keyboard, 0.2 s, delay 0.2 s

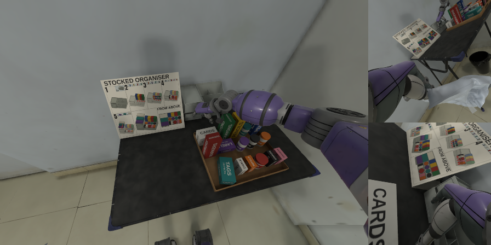R 102 516 462, 12 97 21, -89 1 46, 68, tips 15 -11 123, 14 101 125, 6 44 74, -10 40 66. L -437 514 -92, 7 98 20, -33 21 -92, 0, tips 12 -43 125, 25 -47 125, 6 -53 127, -10 -43 56. Base. Head -11 50. Camera 1319, 0 77 64, 100 0 0

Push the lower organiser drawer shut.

R> z4
